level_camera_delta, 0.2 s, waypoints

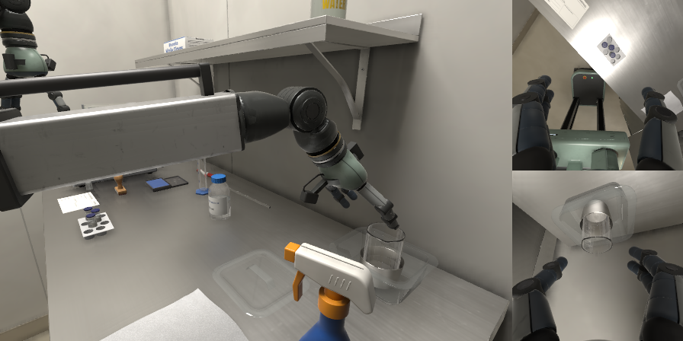R 207 223 460, 59 77 24, -38 0 92, 89, tips 0 -54 145, 12 52 147, -12 53 147. L -521 72 659, 0 100 1, 99 0 -13, 126, tips 0 75 145, 12 -74 147, -12 -74 147. Camera 397, 0 31 95, 100 0 0

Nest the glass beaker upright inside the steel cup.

R447480478500500500499t500500500i500500500m500501500 L500500500500500500500
